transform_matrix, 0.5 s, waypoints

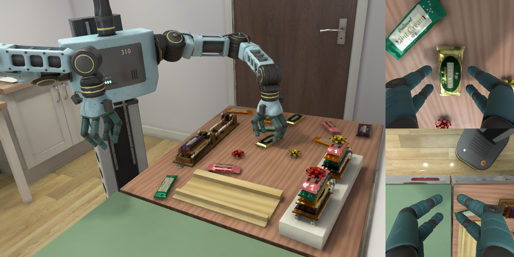R 403 -142 171, 0 0 -100, -51 86 0, 22, tips 18 -19 131, 19 19 131, -19 19 131, -19 -20 131. L 426 422 32, 0 0 -100, 97 23 0, 58, tips 18 37 131, 19 -37 131, -19 -37 131, -19 37 131. Base. Camera 1232 -274 544, -82 40 -41, 47 88 -8
right matrix: -0.863 -0.505 0.000 0.403 -0.505 0.863 -0.001 -0.142 0.000 -0.001 -1.000 0.171; gripper: 0.022; thumb: 0.018 -0.019 0.131; index: 0.019 0.019 0.131; middle: -0.019 0.019 0.131; ring: -0.019 -0.020 0.131
left matrix: -0.230 0.973 0.002 0.426 0.973 0.230 0.001 0.422 0.000 0.002 -1.000 0.032; gripper: 0.058; thumb: 0.018 0.037 0.131; index: 0.019 -0.037 0.131; middle: -0.019 -0.037 0.131; ring: -0.019 0.037 0.131
base: 0.000 0.000 0.000

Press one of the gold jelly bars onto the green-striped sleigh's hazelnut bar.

right matrix: -0.863 -0.506 0.002 0.403 -0.506 0.863 0.002 -0.142 -0.003 0.000 -1.000 0.171
left matrix: -0.234 0.972 0.001 0.427 0.972 0.234 0.001 0.421 0.000 0.001 -1.000 0.019; gripper: 0.049; thumb: 0.018 0.032 0.131; index: 0.019 -0.032 0.131; middle: -0.019 -0.032 0.131; ring: -0.019 0.032 0.131
